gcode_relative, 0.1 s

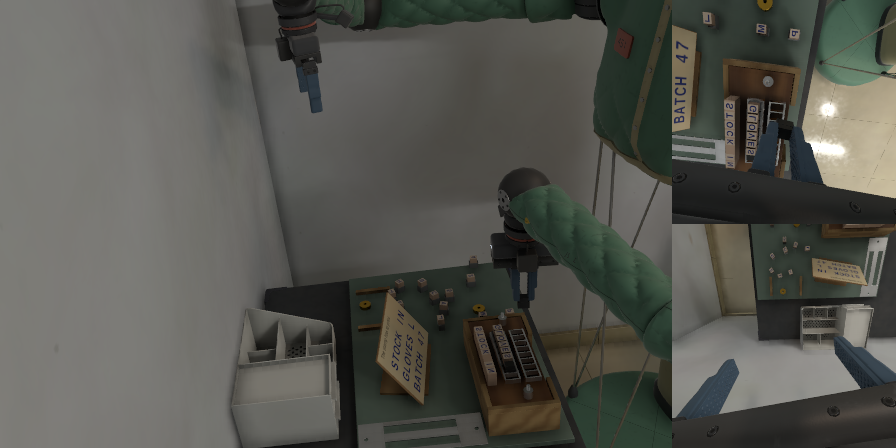R 746 -131 528, 0 0 -100, 0 100 0, 110. L 451 153 178, 0 0 -100, -95 30 0, 15. Camera 904 1076 961, -12 -85 -51, -97 21 -13

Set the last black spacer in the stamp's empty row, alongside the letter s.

T1 G91 G1 X-0.3 Y0.8 Z0.2
T2 G91 G1 X7.1 Y21.4 Z-11.7 A-0.1 B0.0 C1.4 S10.1
